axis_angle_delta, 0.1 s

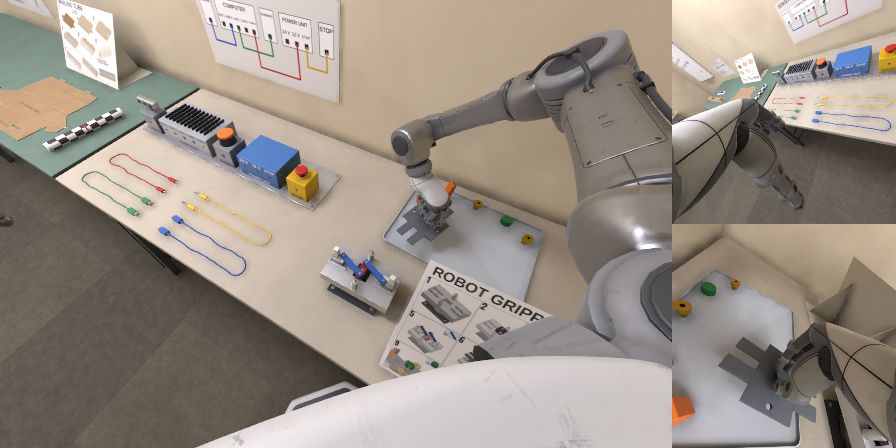R 514 -417 87, 1 0 -100, -94 -35 -1, 13, tips 16 37 133, 26 65 135, 7 67 135, -11 45 61. L 473 398 372, 0 0 -100, -100 0 0, 104, tips 9 10 133, 25 -112 135, 6 -113 135, -11 -113 131. Base. Camera 125 -22 729, 56 -18 -81, -30 -95 0

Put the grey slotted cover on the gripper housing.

right position: 0.1 6.2 3.3; rotation: 0.00 0.03 -1.00 16.9; gripper: 0.0; thumb: 0.2 2.8 -1.2; index: -0.2 -1.4 -0.6; middle: -0.1 -1.6 -0.8; ring: 0.0 0.1 0.0
left position: 0.0 0.1 0.0; rotation: -0.98 -0.15 0.11 0.1
base: 0.0 0.0 0.0
